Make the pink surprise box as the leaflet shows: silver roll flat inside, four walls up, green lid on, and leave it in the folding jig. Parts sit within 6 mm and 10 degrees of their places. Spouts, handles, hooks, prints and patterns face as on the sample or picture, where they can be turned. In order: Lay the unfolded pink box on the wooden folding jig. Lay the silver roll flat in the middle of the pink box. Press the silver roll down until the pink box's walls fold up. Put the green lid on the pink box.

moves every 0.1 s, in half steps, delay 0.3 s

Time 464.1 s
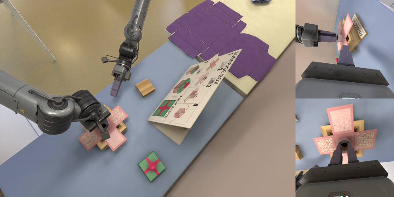C566 R462658286503600497431500428020e388569306 L470658319470536412511593534000e513580432

R499534502 L498502496
R499536502 L494506485
R499538502 L489512471
R497536500 L483520454
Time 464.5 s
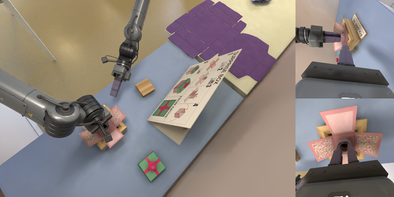C566 R462664286500600500431500428020e391570305 L470658319470536412511593534000e513580432

R496530502 L479522441
R497520500 L475518443
R499514502 L476514456
R499512502 L478510470
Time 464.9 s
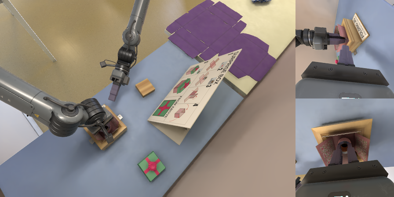C566 R462671287500600500431500428020e393571305 L467661313470536411511593534000e510582425

L485506481
R499510502 L495508486
L501504486
R499508502 L506504479
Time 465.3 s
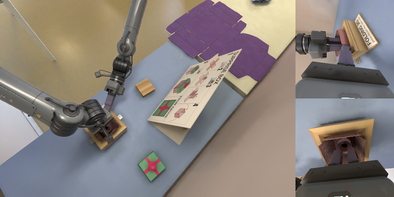C566 R462672286500600500431500428020e393571306 L462663303470535411511594533000e505582412

R497506500 L508504476
L504502478
L502500481
hold
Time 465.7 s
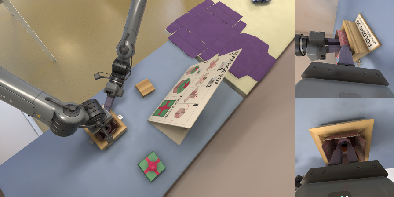C566 R462672286500600500431500428020e393571305 L462664301470535411511594533000e504582409

hold
hold
R498494499
R498482499
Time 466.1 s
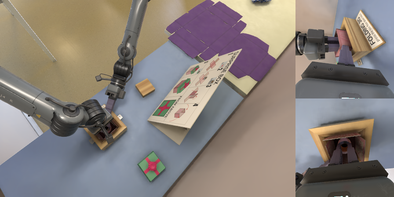C566 R462672286500600500431500428020e393571305 L463665299470535412511593534000e505582407

R500458497e488500506
R501442496
R511442489495500496500
R527450475492500491530
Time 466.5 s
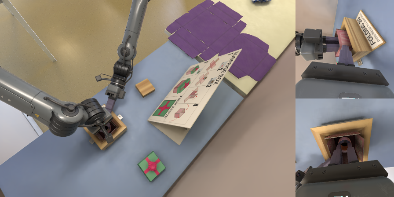C566 R461669287500600500431500428020e393570305 L463665299470535412511594534000e505582407

R549466457487500485500
R569482440479500479500
R582490432474498475500
R586494430474498472500
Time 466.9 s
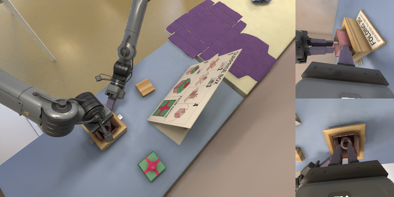C566 R466658283505600496430500428020e390570305 L463665299470535412511594534000e505582407

R587494426472498471500
R587494426472498471500
R589492427472498471500e540502490
R588490429472498471500e548506497
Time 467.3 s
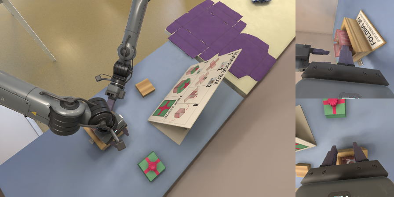C566 R484656269524595478431501427050e392568301 L463665299470535412511594534000e505582407

R580492433472498474500
R569492440477498477500
R547494458484500485500
R525496477490500490500
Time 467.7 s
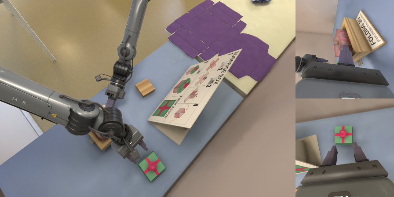C566 R503654255543582461432501426050e401568298 L463665299470535412511594534000e505582407

R510500490
hold
hold
hold
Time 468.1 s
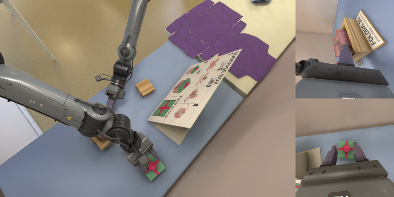C566 R512653248551573454433500426050e409568298 L463665299469535412511593534000e504582407

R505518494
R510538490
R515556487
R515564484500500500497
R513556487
